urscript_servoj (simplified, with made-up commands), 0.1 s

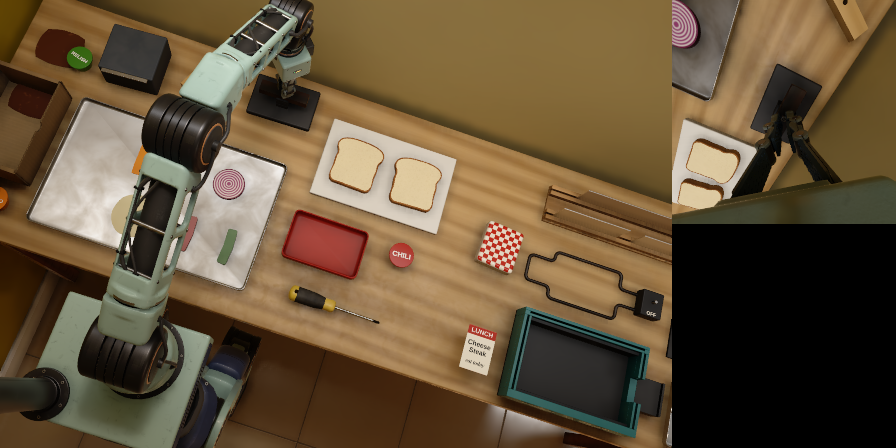R joints 0 52 -10 66 8 62 38, 657 -66 85, 0 -1 -100, 75 67 0, 9. Torso joints 390. Base. Camera 42 -223 1327, 27 -3 -96, 29 -95 11
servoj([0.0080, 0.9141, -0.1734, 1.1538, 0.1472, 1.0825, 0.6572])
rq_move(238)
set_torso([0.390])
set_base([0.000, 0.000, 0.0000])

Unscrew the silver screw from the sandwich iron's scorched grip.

servoj([0.0692, 0.9102, -0.0650, 1.1503, 0.0547, 1.0854, 0.2150])
rq_move(255)
set_base([0.000, 0.000, -0.0001])
